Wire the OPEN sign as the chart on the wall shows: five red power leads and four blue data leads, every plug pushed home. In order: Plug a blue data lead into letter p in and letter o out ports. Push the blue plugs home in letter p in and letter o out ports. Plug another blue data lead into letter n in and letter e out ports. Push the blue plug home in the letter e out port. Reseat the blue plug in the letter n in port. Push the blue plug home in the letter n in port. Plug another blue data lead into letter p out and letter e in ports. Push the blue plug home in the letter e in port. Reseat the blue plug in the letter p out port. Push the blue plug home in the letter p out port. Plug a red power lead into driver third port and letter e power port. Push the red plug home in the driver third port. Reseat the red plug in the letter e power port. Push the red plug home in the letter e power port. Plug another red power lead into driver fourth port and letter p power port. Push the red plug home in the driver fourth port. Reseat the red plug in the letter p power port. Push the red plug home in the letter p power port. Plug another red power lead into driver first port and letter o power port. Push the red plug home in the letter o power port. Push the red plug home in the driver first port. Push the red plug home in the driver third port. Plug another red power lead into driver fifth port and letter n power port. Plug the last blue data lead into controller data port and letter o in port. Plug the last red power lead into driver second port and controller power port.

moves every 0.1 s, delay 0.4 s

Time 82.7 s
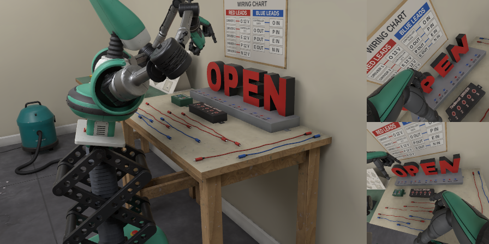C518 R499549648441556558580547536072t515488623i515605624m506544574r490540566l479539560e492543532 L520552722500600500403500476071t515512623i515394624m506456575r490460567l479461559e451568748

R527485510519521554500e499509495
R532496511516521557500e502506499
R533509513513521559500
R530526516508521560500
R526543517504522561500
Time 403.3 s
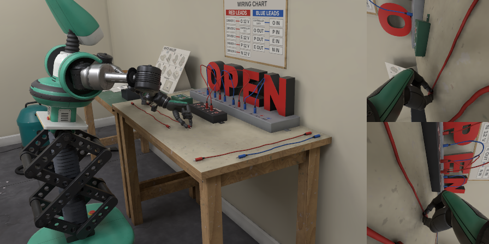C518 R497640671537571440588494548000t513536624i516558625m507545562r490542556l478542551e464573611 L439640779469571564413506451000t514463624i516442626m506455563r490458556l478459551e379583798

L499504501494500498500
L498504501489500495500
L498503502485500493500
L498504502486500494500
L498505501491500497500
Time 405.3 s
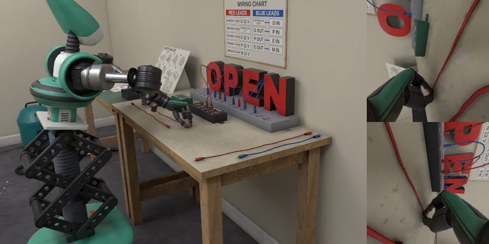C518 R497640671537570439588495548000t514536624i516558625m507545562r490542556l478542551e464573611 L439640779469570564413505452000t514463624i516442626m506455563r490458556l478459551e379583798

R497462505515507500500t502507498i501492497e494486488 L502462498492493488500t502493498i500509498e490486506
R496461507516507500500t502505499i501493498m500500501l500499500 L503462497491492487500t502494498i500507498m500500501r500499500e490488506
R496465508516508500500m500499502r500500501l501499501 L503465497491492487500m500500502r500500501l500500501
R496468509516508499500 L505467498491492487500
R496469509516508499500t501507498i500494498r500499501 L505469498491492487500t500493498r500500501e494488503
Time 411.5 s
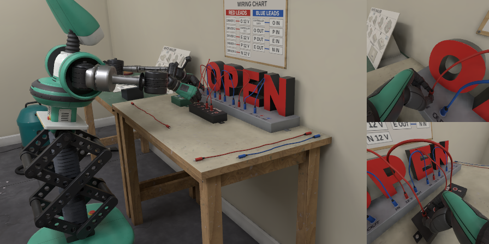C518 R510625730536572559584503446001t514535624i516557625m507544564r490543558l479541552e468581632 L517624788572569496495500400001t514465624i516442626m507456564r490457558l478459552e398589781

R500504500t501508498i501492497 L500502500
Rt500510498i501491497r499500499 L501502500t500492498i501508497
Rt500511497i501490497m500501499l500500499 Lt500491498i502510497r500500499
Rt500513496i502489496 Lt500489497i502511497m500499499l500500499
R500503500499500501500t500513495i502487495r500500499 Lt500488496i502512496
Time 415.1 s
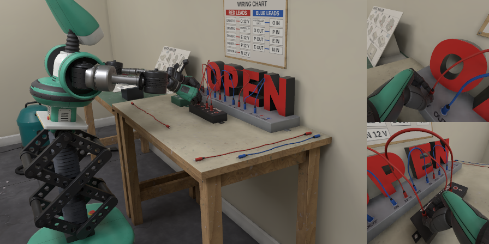C518 R510627730535572559584503446000t514536624i516557625m507545563r490543556l478541551e468580632 L516626788577564498495502400000t515463624i516443626m507455562r490457556l478459551e396592782

hold
L500500500t500491497i502510497
Lt500494498i501506498m500500501
Lr500501501
Rt500514495 Lm500501502l501500501
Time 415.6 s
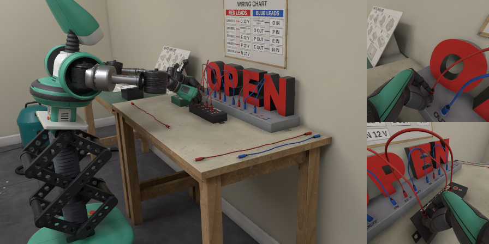C518 R510627730535572559584503446000t514536624i516556625m507545563r490543556l478541551e468580632 L516625788576564498495502400000t515463624i516443626m507455562r490457556l478459551e396592782

hold
hold
hold
hold
hold
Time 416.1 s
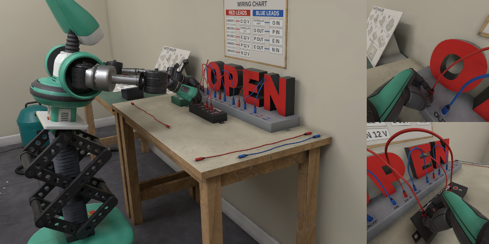C518 R510627730535572559584503446000t513535624i516556625m507545563r490543556l478541551e468580632 L516625788576564498495502400000t514464624i516443626m507455564r490458557l478459551e396592782

hold
hold
R500504500
R500505501
R499506500
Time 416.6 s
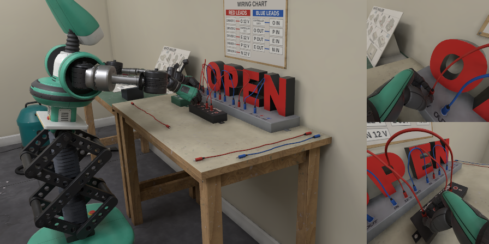C518 R510627730535572559584503446000t513536624i516556625m507545563r490543556l478541551e468580632 L516625788576564498495502400000t514464624i516443626m507456564r490458557l479459552e396592782

L501500500
R499506499
R500506499
hold
R501505500
hold
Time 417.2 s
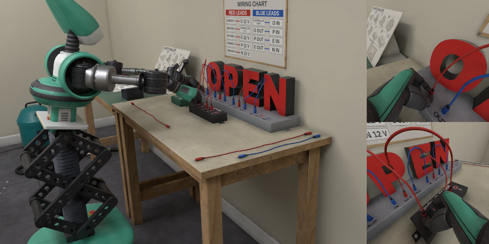C518 R510627730536572560584503446000t513536624i516556625m507545563r490543556l478541551e468581632 L516625788576564498495502400000t514464624i516443626m507456564r490458557l479459552e396592782

Rt501514495i502487495
hold
hold
R500502500t500507498i501494498
R500500500t499500500i500499500
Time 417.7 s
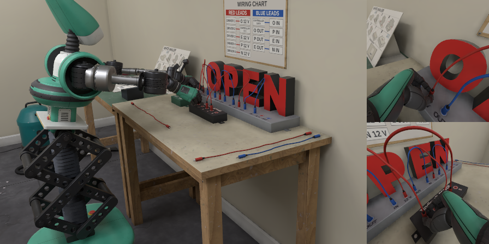C518 R510628730536572560584503446000t513536624i516556625m507545563r490543556l478541551e468581632 L516625788576564498495502400000t514464624i516443626m507456564r490458557l479459552e396592782

R500500500t500499500i500501500
R500500500t500499500i500501500
R500497500500500499500t501498500i500502500
R500493500500500498500t500498500i499503500
R499490500501500498500t500497500
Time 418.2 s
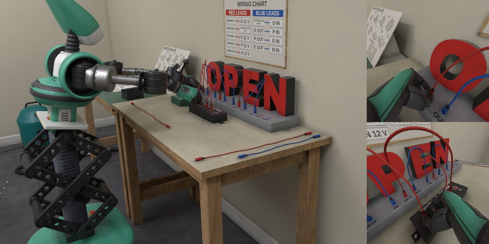C518 R510627730535572559584503446002t513534624i516557625m507545563r490543556l478541551e468581632 L516625788576564498495502400000t514464624i516443626m507456564r490458557l479459552e396592782

R499490500501500498500t500498500i499503500m500500502r500499502l500500502
R500492501t501499500m500499505r500498503
Rt502500500i500502500m500497506r500498507l501498505
Rt502500500m499500505r500500504l500499503
Ri500501500m499500504r500500503l501498504
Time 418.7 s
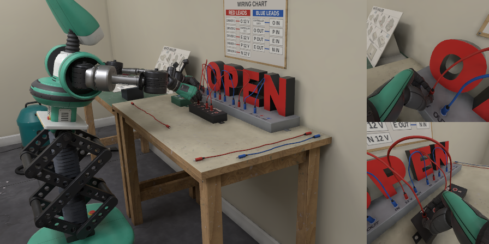C518 R510624730537571560584502446007t513531624i516560625m507545563r490543556l478541551e468580632 L516625788576564498495502400000t514464624i516443626m507456564r490458557l479459552e396592782

Rm499501504r500500502l501499503
Rm500500502
Rm500500502r500500502l500500502
R500499500m500500502r500500502
Rt500503500i500497500m500500503r500499502
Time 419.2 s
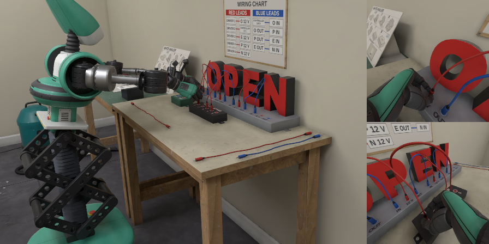C518 R510623730538571560584501446008t515531624i515563625m506544570r490541562l478539557e468580632 L516625788576564498495502400000t514464624i516443626m507456564r490458557l479459552e396592782

R500500501500500499500t500504500i500495500
R500500502t500504500
R500500502t500504500i501495500
Rt500504500i501495500
Ri501495500
Rt500504500i500496500
Rt500503499i500495498
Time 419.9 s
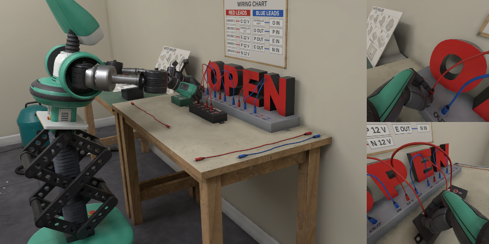C518 R510623731538571560584500446002t515535624i516559626m506544574r490540566l478539559e468580632 L516625788576564498495502400000t514464624i516443626m507456564r490458557l479459552e396592782

Rt501510497i502489496m500500497r500500498l501501498
Rt502516494i503484493r500500497
Rt502518493i503481492m500500497l501500497
Ri503482493m500500497r500500497l501500498
Rm500500497r500500497l500500498
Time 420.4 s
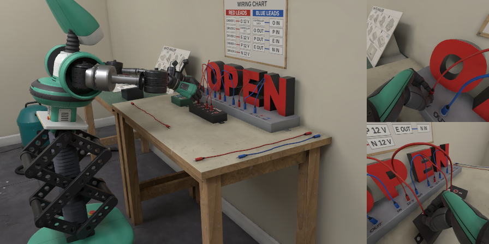C518 R510623731538571560584500446000t515537625i516555626m506544574r490540566l478539559e468580632 L516625788576564498495502400000t514464624i516443626m507456564r490458557l479459552e396592782

R501499500m500500497l500500498 Lr500500501
Ri494487494m500500497r500500497l500500498 Lm500500501l500500501
Rm500500497l500501498
Ri496486493m500500497r500501497l500501498
R500502500499500500500i501484493m500500497l500501498
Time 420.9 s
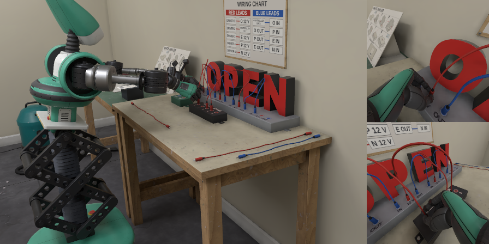C518 R510623731538571560584500446000t514540623i525550625m506544569r490540561l479540555e468580632 L516625788576564498495502400000t514464624i516443626m507456564r490458557l479459552e396592782

Rr500501498l500501498
Rm500501498r500501498
Ri499487494l500501499
R501501499r500501499
R501502499r499502499
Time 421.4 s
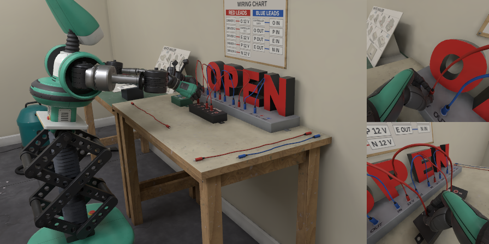C518 R510622731538571560584500446000t513540623i520551625m506544564r490541558l478541552e469580633 L516625788576564498495502400000t514464624i516443626m507456565r490458558l478459553e396592782

R501503499
R501505499
R501508499
R501510499e500501501
R502512500t503514495e500501502
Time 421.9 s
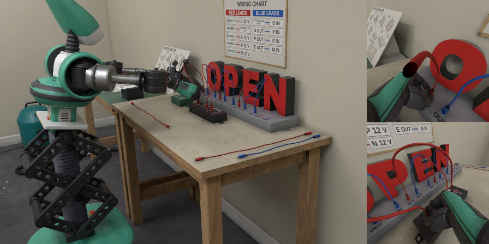C518 R510623731538571560584500446000t514541623i521548624m506545563r490543556l478542551e469580633 L516625788576564498495502400000t514464624i516443626m507456565r490458558l478459553e396592782

R502514500e500503502
R501515499t502512496i498489495
R502512499t502511497i498491496r500500501
R501505499t504511496i500490495 Lt500493498i502509497
Rt505514495i503488494 Lt500491498i502510497m500500499r500500499l500500499
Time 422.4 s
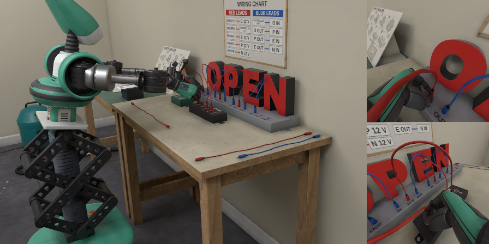C518 R511624731539570560584500446000t514542623i521549624m506545563r489543556l478542551e468580633 L516625788577564498495502400000t514464624i516442626m507456565r490458558l478459553e396592782

Rt505515494i503487494 Lt499494498i501507498
Rr500500499
Ri495491496 Ll501500500
Ri494493497 Lt500493498m500500501
Ri496491496
